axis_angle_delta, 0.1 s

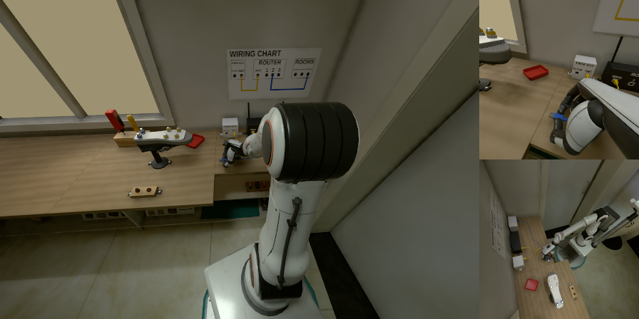R 598 -58 806, 18 46 -87, 93 -36 0, 1, tips 25 51 154, 26 82 156, 9 64 88, -15 61 79, -31 60 72. Base. Camera 15 121 1424, 64 -30 -71, -42 -91 0

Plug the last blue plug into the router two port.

position: 0.2 -1.2 1.0; rotation: -0.14 -0.26 -0.96 1.6; gripper: 0.0; thumb: 0.1 0.8 -0.3; index: 0.1 -0.8 -0.4; middle: 0.0 -0.1 0.0; ring: 0.0 0.1 0.0; little: 0.1 0.0 0.0
base: 0.0 0.0 0.0
